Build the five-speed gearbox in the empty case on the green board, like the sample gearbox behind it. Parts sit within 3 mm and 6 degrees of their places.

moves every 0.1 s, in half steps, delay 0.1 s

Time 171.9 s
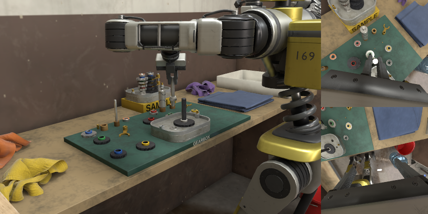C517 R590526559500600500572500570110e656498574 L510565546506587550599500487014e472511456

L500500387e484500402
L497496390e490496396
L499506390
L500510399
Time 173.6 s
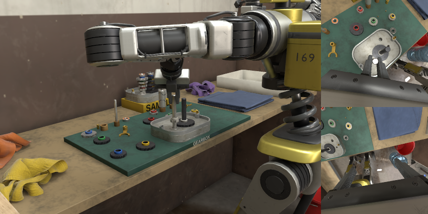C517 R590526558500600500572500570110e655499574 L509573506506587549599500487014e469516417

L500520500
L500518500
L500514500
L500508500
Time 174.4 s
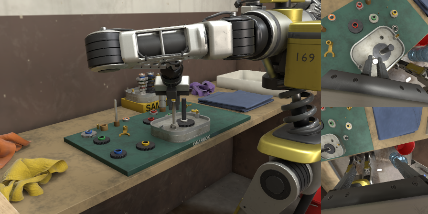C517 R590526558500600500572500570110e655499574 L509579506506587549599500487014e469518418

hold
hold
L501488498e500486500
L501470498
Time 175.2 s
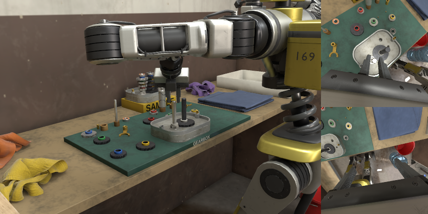C517 R590526558500600500572500570110e656498574 L509572506506587549599500487022e469514417

L431476536500480500500
L420486542500472500500
L420494540500464500500e495492519
L429498535500462500500e495492524
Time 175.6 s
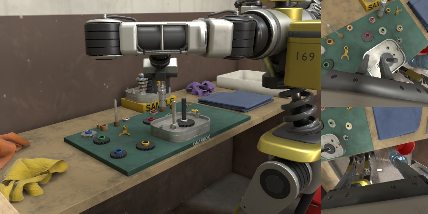C517 R590526558500600500572500570110e656498574 L496564512500587550600500501030e469512418

L434500533502462501500e496494526
L437502532499462502500
L437502530499460502500
L439504530500462500500
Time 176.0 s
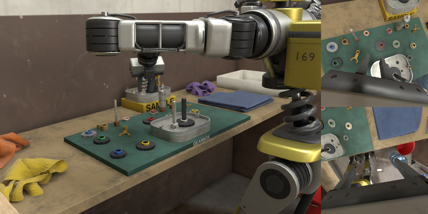C517 R590526558500600500572500570110e656498574 L482564519486587548596500528030e468510425

L437506530502462501500
L432506532502462501500
L427510534500464500500
L420514540500466500500
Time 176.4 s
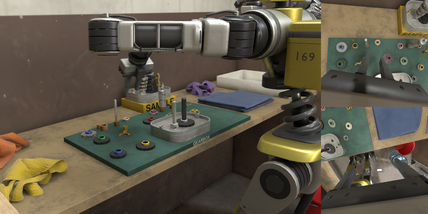C517 R590526558500600500572500570110e655498574 L468565526473587542584500554030e468511433

L426518538499474502500
L443524527499484502500
L466522517e501504520
L485514507
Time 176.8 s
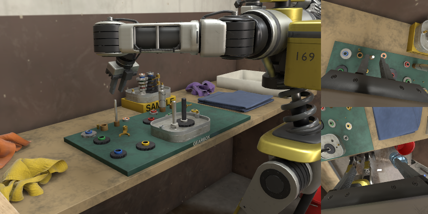C517 R590526559500600500572500570110e655498574 L453569534465587536572500569030e469514442

L497506501
hold
hold
L500500500
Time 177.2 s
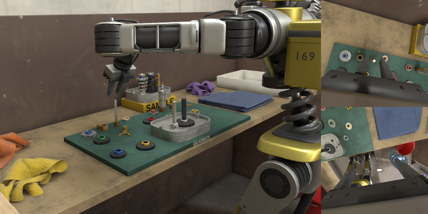C517 R590526558500600500572500570110e656498574 L452571534465587536572500570030e469514443

hold
L499508502
L503524503
L503538503
L501544503
L500540500
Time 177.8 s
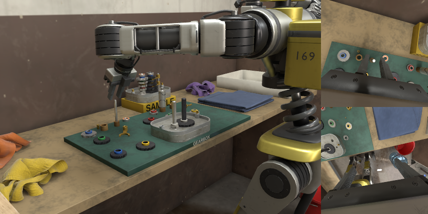C517 R590526558500600500572500570110e656498574 L452576535465587536572500570030e469516444

L500528500
L500516500
hold
hold
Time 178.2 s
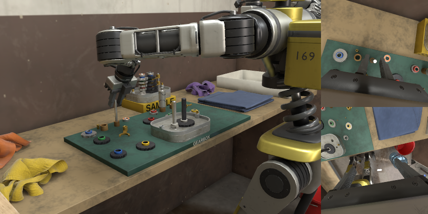C517 R590526558500600500572500570110e656498574 L452582535465587536572500570030e469519445

hold
L500500500500500500470
hold
hold
hold
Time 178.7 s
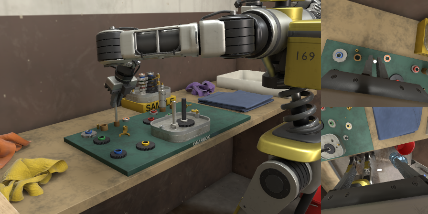C517 R590526558500600500572500570110e656498574 L452582535465587536572500570009e469519445

L500490500
L500472500
L504458500
L514454497
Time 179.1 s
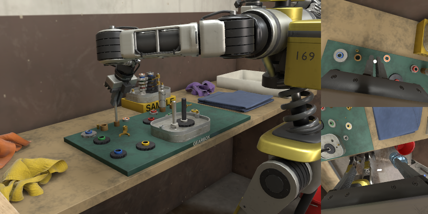C517 R590526558500600500572500570110e656498574 L452580535465587536572500570009e469518445

L536460495
L564466490
L586474488e498482499
L597478486e502482507
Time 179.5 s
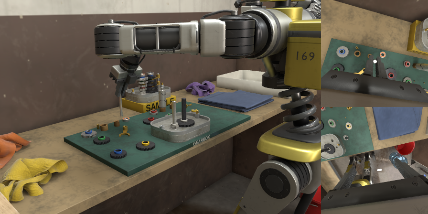C517 R590526558500600500572500570110e656498574 L459571534465587536572500570009e469514443

L602486485e503490516
L602490485e504496523
L602490485e505492527
L602494485e510492540
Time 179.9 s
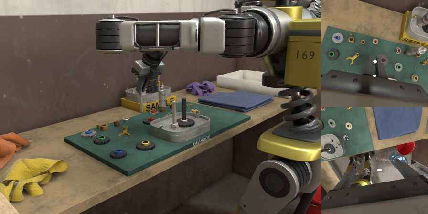C517 R590526558500600500572500570110e656498574 L480568531465586536572500570009e469512446

L602496485
L602496485
L602494485
L603502483
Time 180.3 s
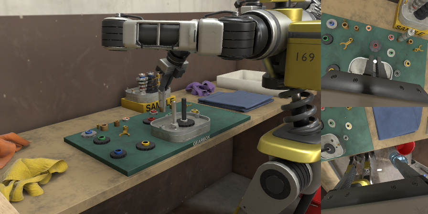C517 R590526558500600500572500570110e655499574 L502566527465586536572500570009e472511456

L596506485
L586510488
L563520492
L534530496e519514529
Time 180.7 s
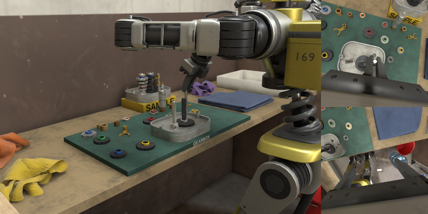C517 R590526558500600500572500570110e655498574 L522567524465587536572500570009e479513470

Re499502502 L511528498e507510511
L503518499
hold
hold
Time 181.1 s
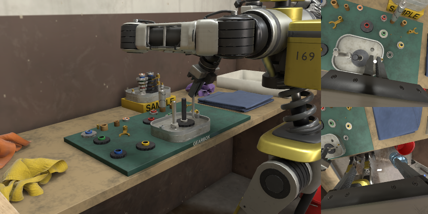C517 R590526558500600500572500570110e655499574 L527572523465587536572500570009e481515474

L499500502
hold
L500500500
L501504498
